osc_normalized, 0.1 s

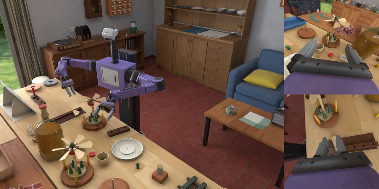R 448 -137 932, 13 66 -74, 98 -20 -1, 29. L 608 358 982, 93 25 -27, 26 -97 0, 94. Base. Camera 1530 1360 1852, -72 -52 -47, -58 81 -1

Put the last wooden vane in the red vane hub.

[-0.004, -0.061, -0.127, -0.003, 0.000, 0.006, 0.38, 0.000, 0.000, 0.000, 0.000, 0.000, 0.000, -1.00, 0.000, 0.000, 0.000]
